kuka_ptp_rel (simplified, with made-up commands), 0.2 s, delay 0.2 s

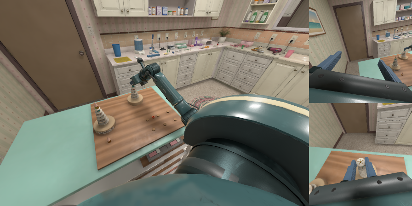R joints 33 35 -3 95 -142 72 0, 625 -371 1035, 80 9 -59, 11 -99 0, 26. L joints -3 58 69 136 -84 72 -14, 338 367 1315, 93 -35 -7, -35 -86 -38, 110. Torso joints 424. Base. Head -43 40. Camera 91 -58 1362, 56 -52 -64, -68 -73 0

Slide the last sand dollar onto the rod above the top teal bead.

R: PTP_REL {A1 -0.09, A2 -1.87, A3 -1.49, A4 1.09, A5 -7.55, A6 1.56, A7 6.64}
R: GRIP(22.8)
